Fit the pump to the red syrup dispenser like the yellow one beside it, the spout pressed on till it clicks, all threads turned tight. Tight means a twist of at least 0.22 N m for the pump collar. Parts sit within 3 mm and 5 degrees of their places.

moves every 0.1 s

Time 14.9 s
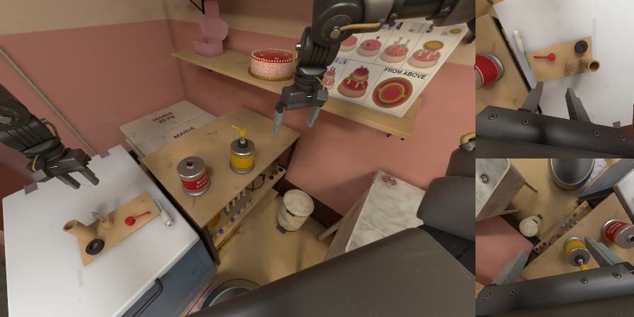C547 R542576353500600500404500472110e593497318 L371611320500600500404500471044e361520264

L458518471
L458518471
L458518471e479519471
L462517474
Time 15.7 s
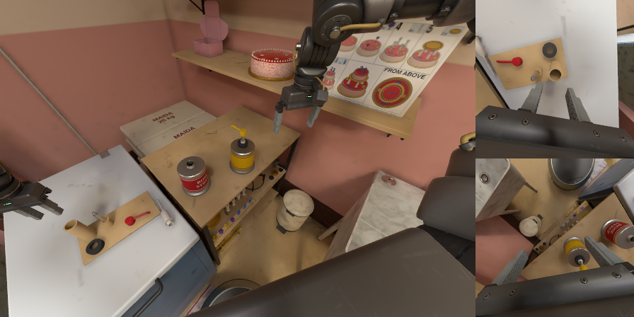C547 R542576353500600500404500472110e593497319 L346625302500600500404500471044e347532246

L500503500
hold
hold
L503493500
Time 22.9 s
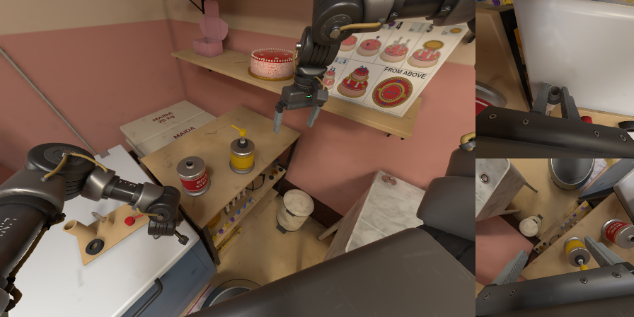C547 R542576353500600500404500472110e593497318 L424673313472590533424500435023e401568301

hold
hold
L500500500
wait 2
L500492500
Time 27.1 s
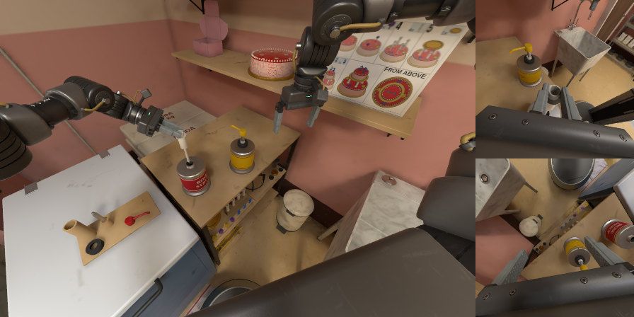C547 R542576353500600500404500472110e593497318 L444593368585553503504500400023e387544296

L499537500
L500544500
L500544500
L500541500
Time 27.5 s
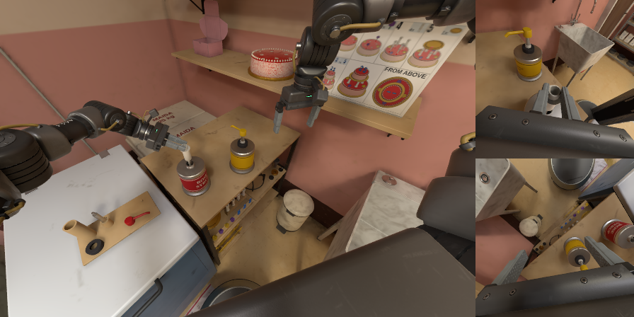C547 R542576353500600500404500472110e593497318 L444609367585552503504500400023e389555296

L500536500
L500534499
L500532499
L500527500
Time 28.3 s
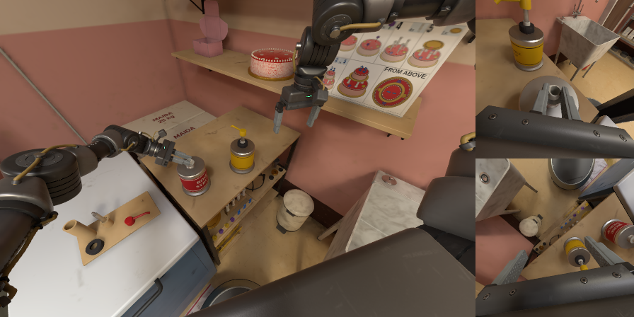C547 R542576353500600500404500472110e593497318 L444631367585552503504500400023e395568298

hold
hold
L500500500500500501516
hold
hold
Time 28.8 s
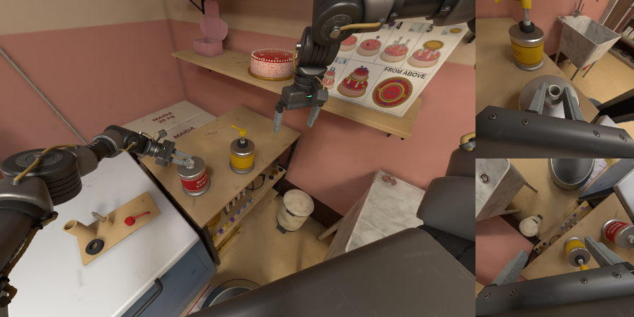C547 R542576353500600500404500472110e593497318 L444632367585553503504500400038e395569298

L500500500
hold
hold
L498492498
L496486496500499500534
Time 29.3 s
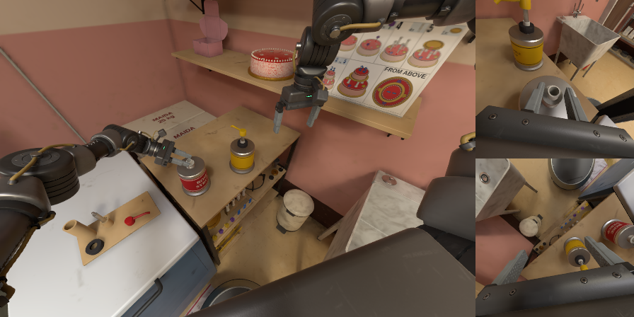C547 R542576352500600500404500472110e593497318 L443630367585553503504500400039e394568298

L493487495497492501500
L491493493494484501500
L485497491491475503500
L479500488489469504500
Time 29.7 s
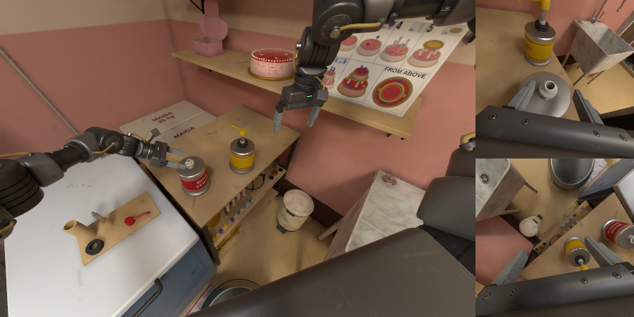C547 R542576353500600500404500472110e593497318 L439627364580557521531491405073e378567289

L474501484488463504500
L471501481487460505500
L470501480486458505500
L470502479485458505500
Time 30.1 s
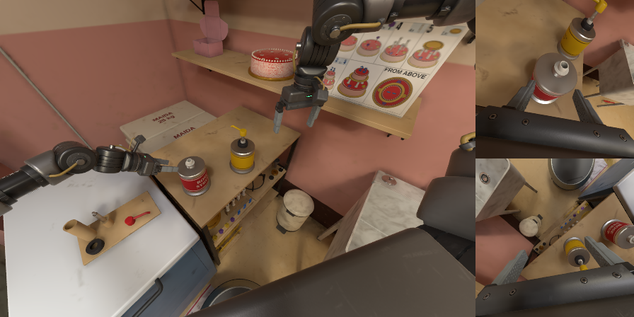C547 R542576353500600500404500472110e593497319 L427628356554569549579479442073e360572270

L469504477485458505500
L468504477485458506500
L468504476485458506500
L469504475485457505500
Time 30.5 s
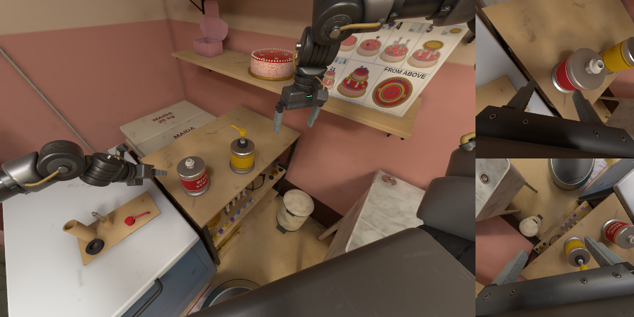C547 R542576353500600500404500472110e593497318 L413629346515583554598479504073e356568266

L469503474485458505500e514471525
L469503473485458506500e520454533
L469502472484458506500e527448535
L469501471485457505500e529449530
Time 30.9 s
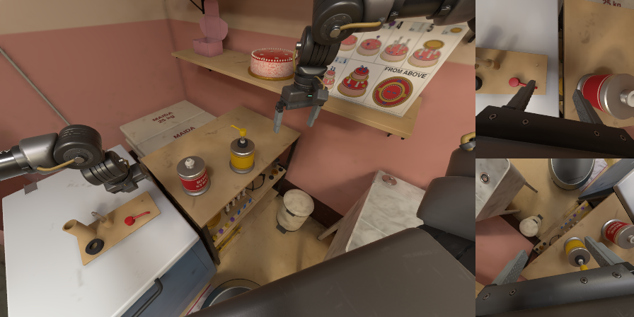C547 R542576353500600500404500472110e593497318 L400631334482592534578492562073e363553277

L470500471491457499500e516456513
L471501472498457492500e501463495
L473501472503457488500e488472482
L474502472505457487500e479488474
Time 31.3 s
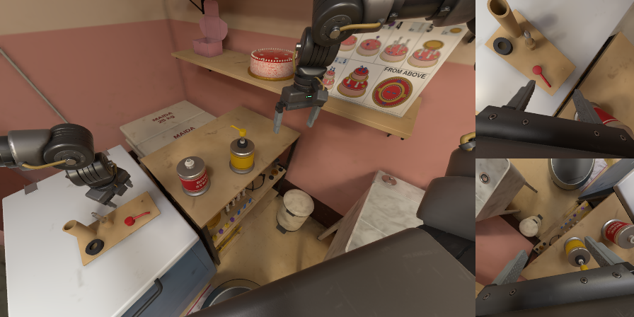C547 R542577353500600500404500472110e593497318 L388631322477595519525486596073e364537276

L475502473507458486500e473501467
L476501475507458486500
L477501476507458486500
L477502476507458487500
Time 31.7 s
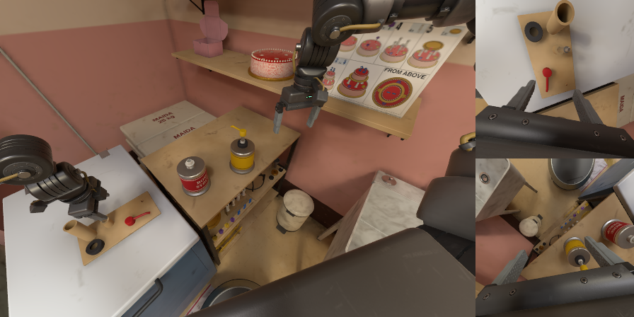C547 R542577353500600500404500472110e593497318 L379632313485597518469478592073e353539261

L476501476507458487500
L476501476507458486500
L476502475507458486500
L476502476507458487500
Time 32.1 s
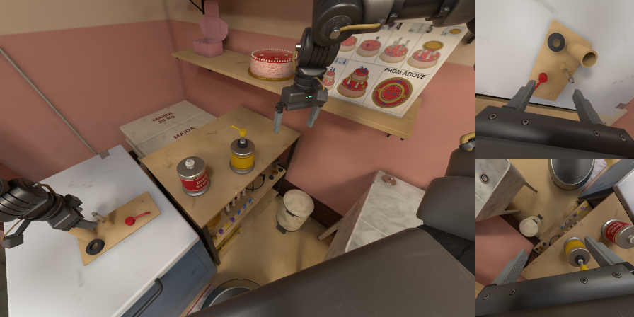C547 R542577353500600500404500472110e593497319 L368633301493597522413483547073e343544241

L478503479507458487500
L481505483507460487500
L485510486506467489500
L487514488505475492500
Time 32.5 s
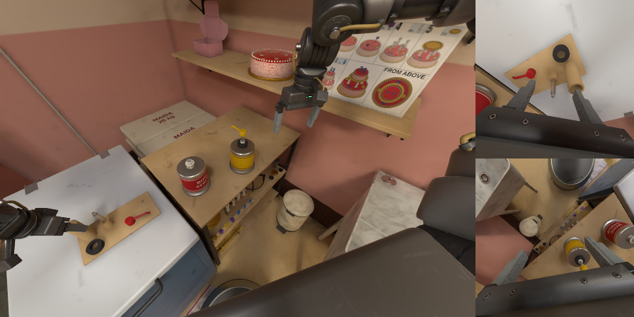C547 R542577353500600500404500472110e593497319 L360636295496596528400498495073e339550224

L489522490502487496500
L492529492501496499500
L496533496e500508502
L499534499
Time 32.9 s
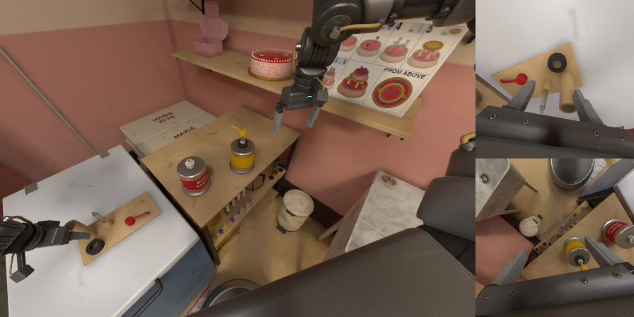C547 R542576353500600500404500472110e593497319 L358647292496596529401500487073e339554220

L500533501
L500533499
L500528499
L500520500
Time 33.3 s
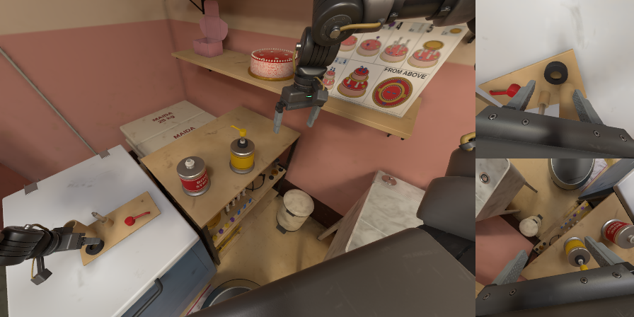C547 R542576353500600500404500472110e593497318 L357661292496596529401500487073e339559224

L500511500
hold
hold
hold
hold
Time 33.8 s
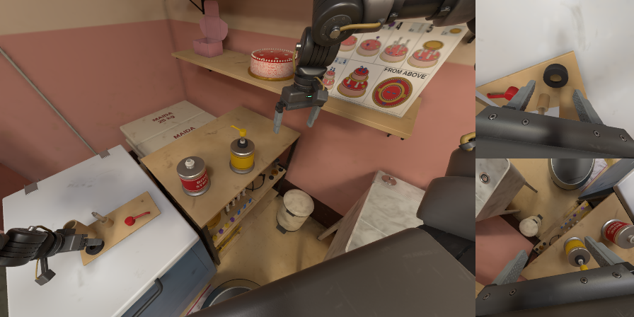C547 R542576353500600500404500472110e593497318 L357663292496596529401500487073e340560225

L500504500
L500510500
L501517500
L501521499
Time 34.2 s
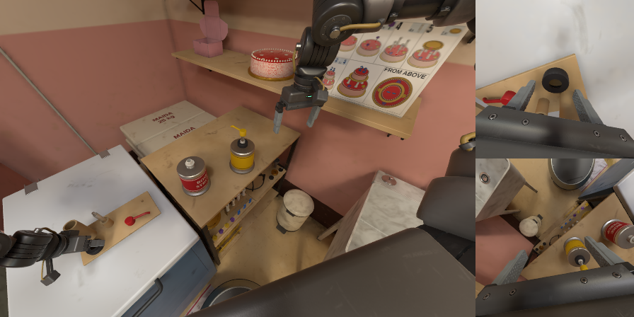C547 R542576353500600500404500472110e593497318 L358668292496596529401500487073e340562226

L501519500
L500513500
L500506499
hold
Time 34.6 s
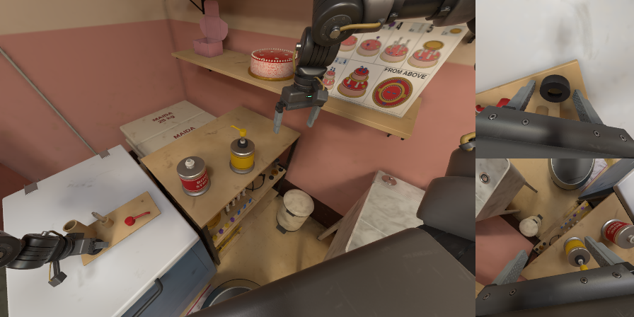C547 R542576353500600500404500472110e593497318 L358673292496595529401500487073e341565228

hold
L500500500500500500474
hold
hold
hold
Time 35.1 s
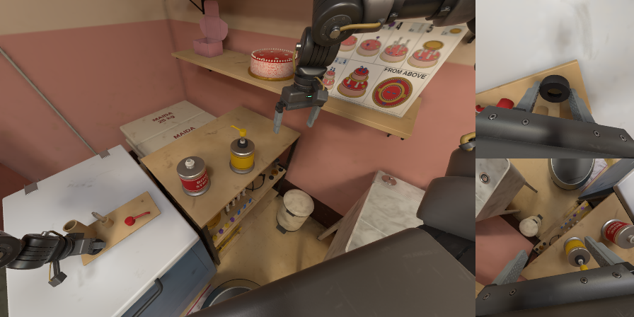C547 R542576353500600500404500472110e593497318 L358673292496595529401500487053e341565228

hold
hold
L500500500500500500492
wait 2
L500491500
L500481500
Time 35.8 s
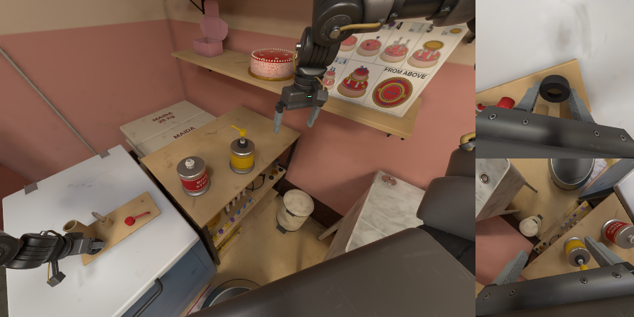C547 R542576353500600500404500472110e593497318 L357670292496595529401500487053e341565227

L500466500e497483490
L501454500e497478488
L501446500e497477485
L501444501e498477488
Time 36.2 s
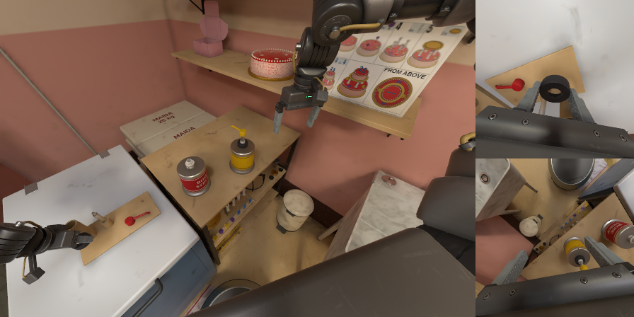C547 R542577353500600500404500472110e593497318 L358651292496595530401500487053e339557222

L503444504e499479493
L507448509
L516459522499497500500
L525471535499495500500
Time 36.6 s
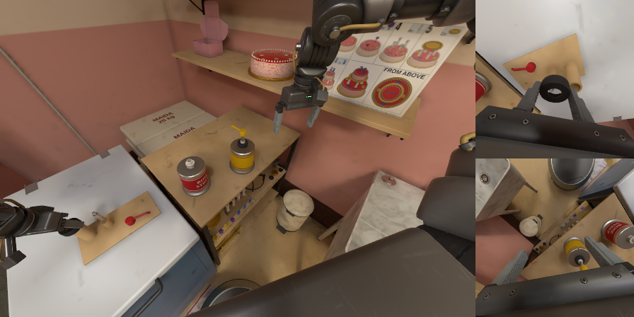C547 R542576353500600500404500472110e593497319 L361633296496595530401500486053e339549224

L530483543499494500500
L532491546500494500500
L533495546500494500500e521489560
L533495544500494500500e524489557
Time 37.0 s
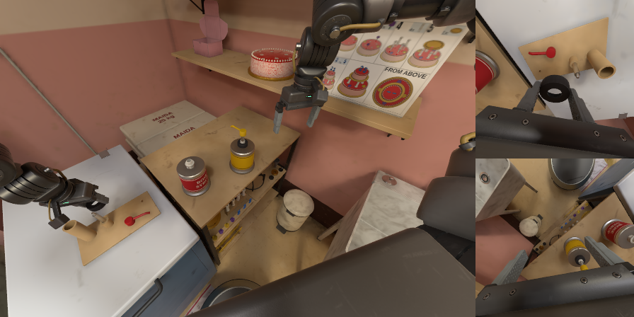C547 R542576352500600500404500472110e593497318 L376627317493596528403500476053e346543247

L533494543501494500500e527492553
L535494543501494500500e530494551
L536495542500494500500e533494548
L539496541500493500500
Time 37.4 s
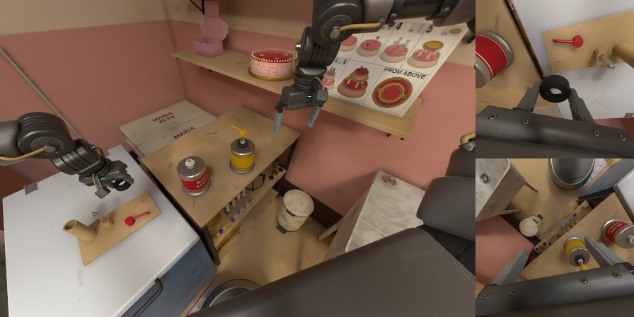C547 R542576353500600500404500472110e593497319 L389625333491596528405500468053e359540270

L540496538500493500500
L542496536501493500500
L543496532501493500500
L545496530501493500500e547497535
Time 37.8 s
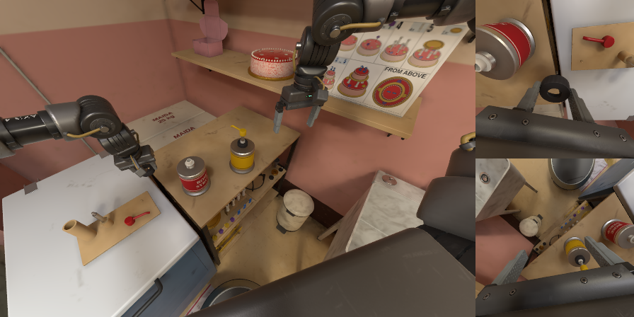C547 R542576353500600500404500472110e593497318 L409624350488596526410500457053e376540287

L547496528500493500500
L549497527500493501500
L549498526500493501500e553514527
L548498524501493500500e550519522
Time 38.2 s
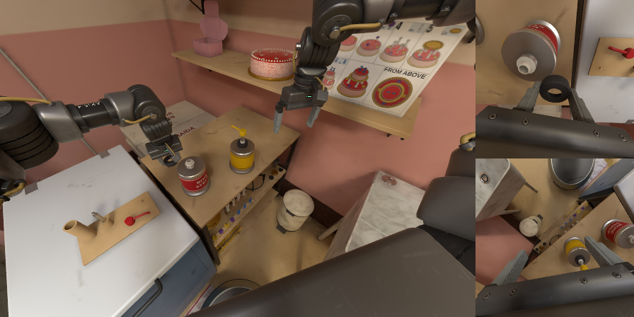C547 R542576353500600500404500472110e593497318 L427623360484596525414499449053e398542301

L542499520501493500500e546516516
L533501516500494500500e543510512
L521506511
L511511506
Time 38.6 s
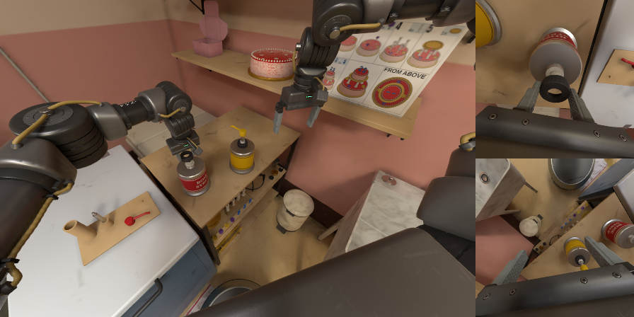C547 R542577353500600500404500472110e593497318 L442624368483596523419499442053e416547306

L504509502501500500500
hold
hold
hold
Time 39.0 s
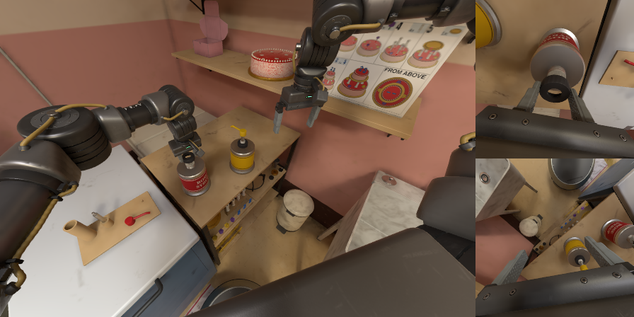C547 R542577353500600500404500472110e593497318 L443626368483596524419500442053e418549306

hold
hold
L499506500
L499511499
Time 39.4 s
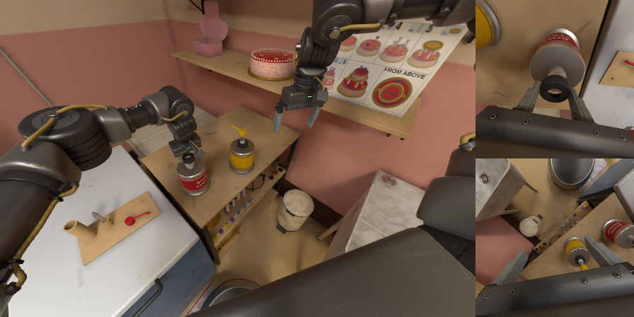C547 R542577353500600500404500472110e593497318 L442627368483596524419500442053e417549306

L499514499
L499512500
L500508500
hold
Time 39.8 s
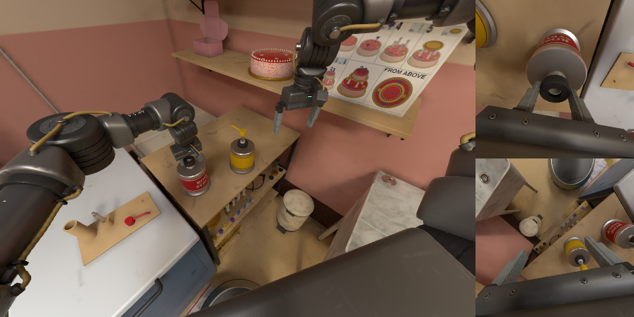C547 R542577353500600500404500472110e593497318 L442632368483596524419500442053e418552306

hold
hold
hold
L499501499
L499503499
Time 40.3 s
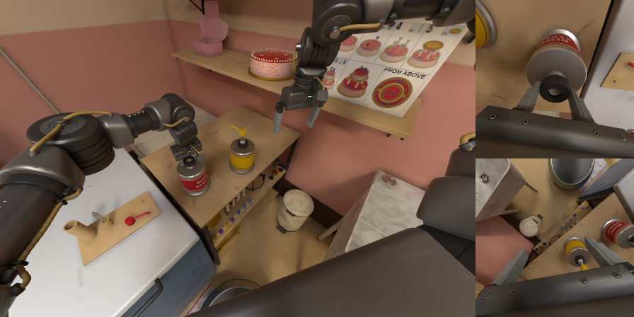C547 R542577353500600500404500472110e593497318 L442632368483596524419500442053e417553307

L500505500
L500505500
L500506500
hold
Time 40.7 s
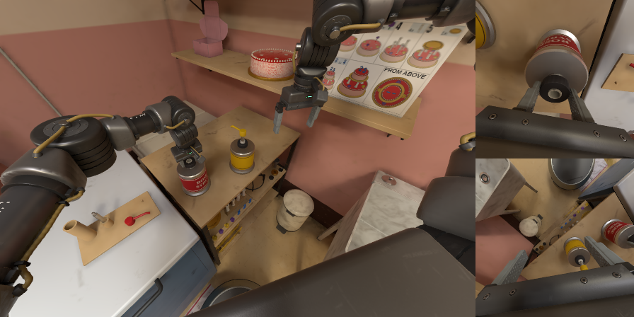C547 R542577353500600500404500472110e593497318 L442634368483596524419500442053e417554307

hold
hold
L500502499500500500510
L500502499500500500509
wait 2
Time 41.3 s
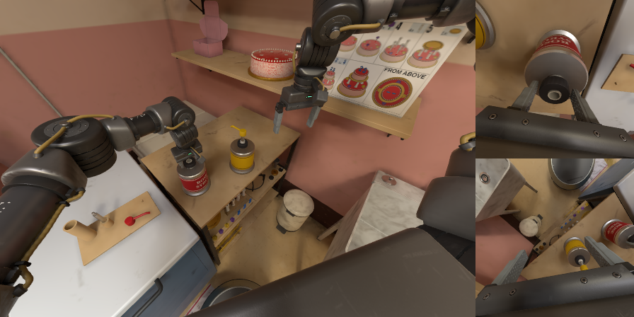C547 R542577353500600500404500472110e593497318 L442635368483596524419500442063e417554307

L499499500499500499500
L500499500497500498500
L500500500494500496500
L500501499491500494500
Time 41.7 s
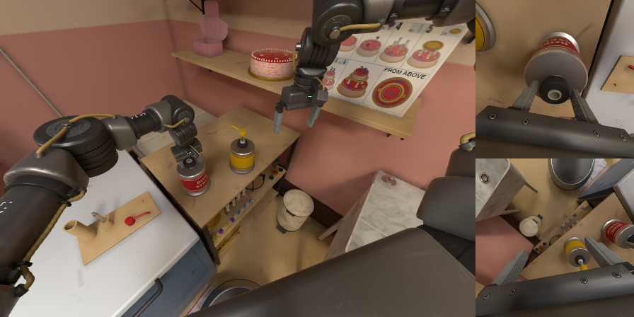C547 R542576353500600500404500472110e593497318 L442635368486597520419500442062e419554307

L500501499489500492500
L501501499488500491500e529498504
L501501499489500493500
L501499500493500495500e533501501
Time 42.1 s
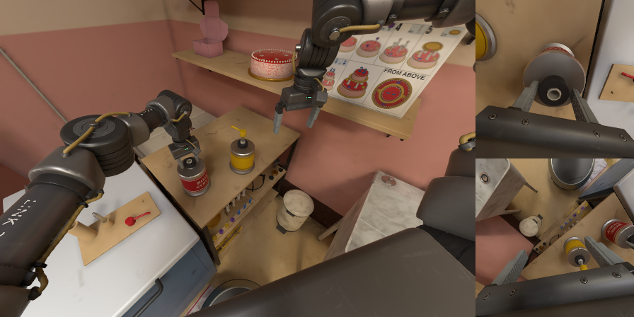C547 R542577353500600500404500472110e593497319 L442636367496600505419500442062e431555308

L502498500497500497500
hold
hold
hold
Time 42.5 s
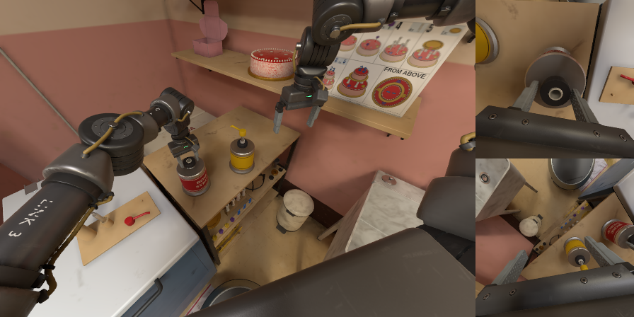C547 R542576353500600500404500472110e593497318 L443634368500600500419500442062e435554308

L499501500500500500490
hold
hold
hold
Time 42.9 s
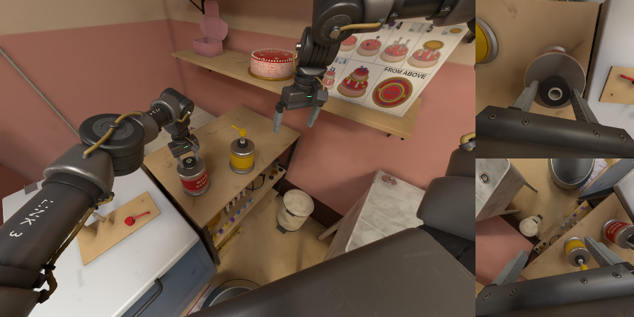C547 R542576353500600500404500472110e593497318 L442635368500600500418500442062e435555308

hold
hold
hold
hold
hold
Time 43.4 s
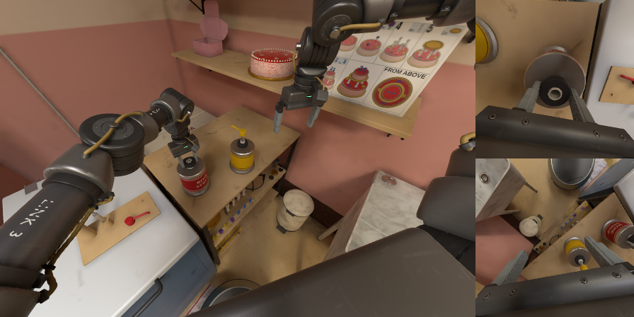C547 R542576353500600500404500472110e593497318 L443635368500600500419500442054e435555308

hold
L500500500500523500500e492492500
L500500500500546500500e488486500
L500500500499556500500
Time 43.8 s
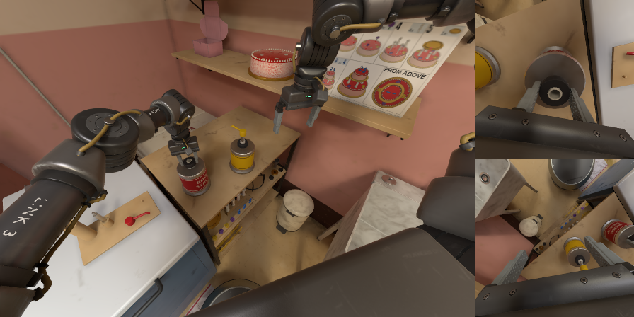C547 R542577353500600500404500472110e593497319 L443635368500600500402500481054e432552308

L500500499499558500500
L500500499500557500500
L500500499500557500500
L500500499500557500500e498495500
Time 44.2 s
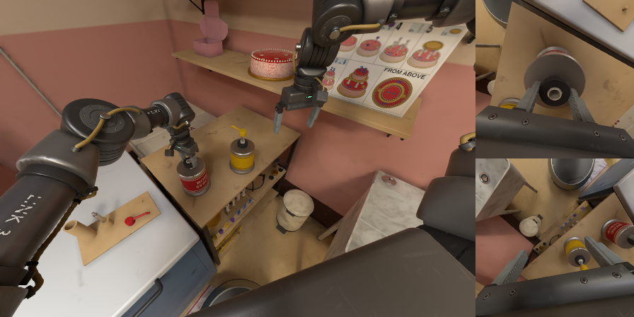C547 R542577353500600500404500472110e593497318 L443635368500600500420500561054e431547308

L500500499500557500500
L500500499500556500500e500500499
L500500499500557500500e500503500
L500500499500558500500e501504499
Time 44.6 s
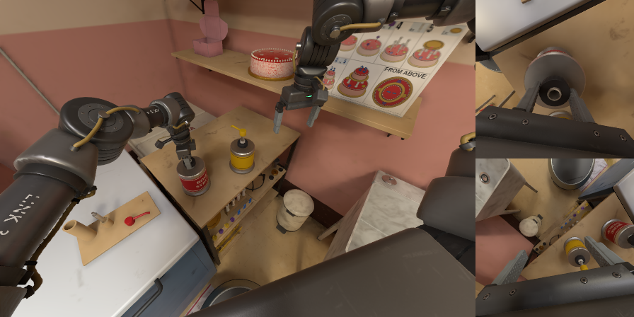C547 R542576352500600500404500472110e593497318 L443635367500600500491500600054e430546307

L500500499500557500500
L500500499500557500500e500500500
L500500499500557500500
L500500499500557500500e500502499
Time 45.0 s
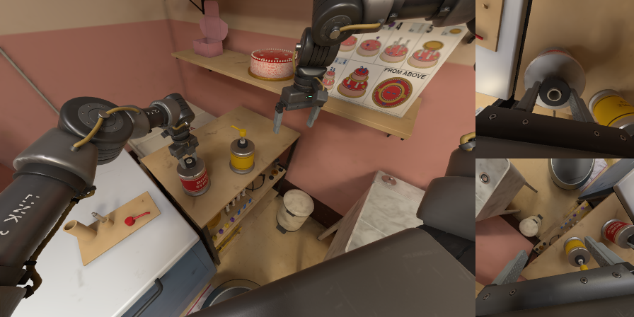C547 R542577353500600500404500472110e593497318 L443635367500600500569500573054e430546307

L500500499500557500500e500504500
L500500499500556500500e500502499
L500500499500556500500e500501500
L500500499499557500500
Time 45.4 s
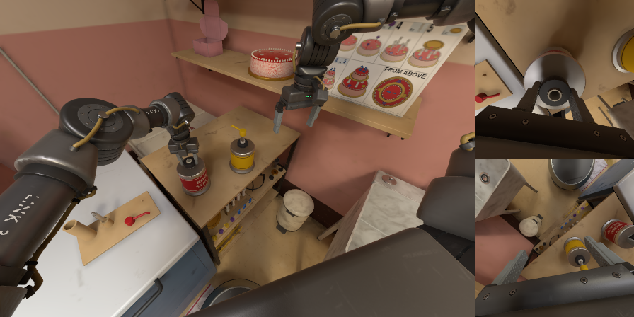C547 R542577353500600500404500472110e593497318 L443635368500600500600500498054e430547308

L500500499499557500500e502498501
L500500499500557500500e500503500
L500500499500557500500e499501500
L500500499500557500500e500500499
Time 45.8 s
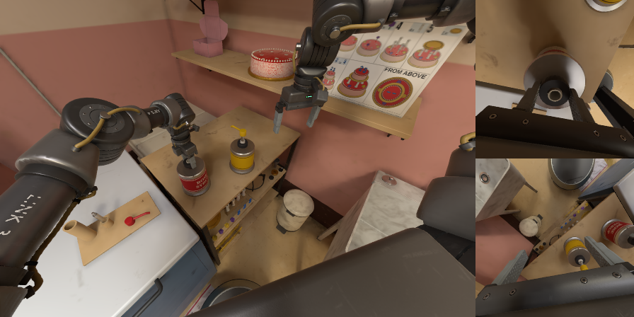C547 R542576353500600500404500472110e593497318 L443635367499600500566500425054e431546307

L500500499500558500500e499499500
L500500499500557499500e498500499
L500500499500557499500
L500500499500556500500
